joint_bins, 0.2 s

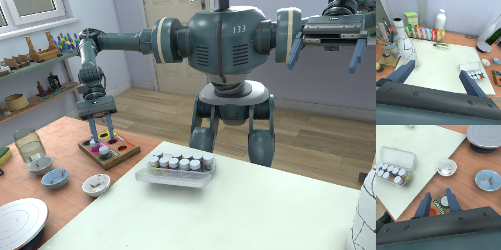R joints 17 96 -26 125 -91 36 1, 438 -318 89, 57 37 -73, 53 -85 -1, 36. L joints 4 99 25 134 -93 53 33, 433 265 300, 79 -30 -53, -38 -93 -3, 110. Torso joints 260. Base. Camera 1052 171 501, -83 -29 -48, -27 96 -11

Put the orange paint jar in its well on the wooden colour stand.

165 77 127 138 89 201 167 84 128 128 128 128 128 128 128 255 128 128 128 128
